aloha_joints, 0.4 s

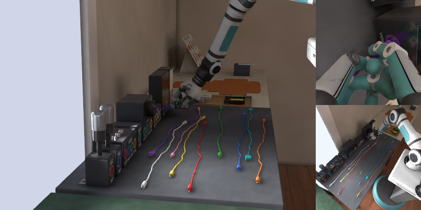R joints 34 68 84 -80 -20 122, 683 -314 35, 60 1 -80, 26 -95 19, 16, tips 0 15 124, 13 -4 147, 8 12 147, 16 -11 102, 22 8 79. Torso joints 813. Base. Camera 361 1780 519, 19 -96 -21, -98 -19 0
[0.589, 1.186, 1.465, -1.395, -0.349, 2.136, 0.10, 0.000, 0.015, 0.124, 0.013, -0.004, 0.147, 0.008, 0.012, 0.147, 0.016, -0.011, 0.102, 0.022, 0.008, 0.079, 0.813, 0.000, 0.000, 0.000]

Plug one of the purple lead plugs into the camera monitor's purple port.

[0.573, 1.202, 1.421, -1.440, -0.333, 2.209, 0.18, 0.000, 0.028, 0.100, 0.016, -0.004, 0.148, 0.014, 0.011, 0.147, 0.012, -0.017, 0.094, 0.020, 0.006, 0.093, 0.813, 0.000, 0.000, 0.000]
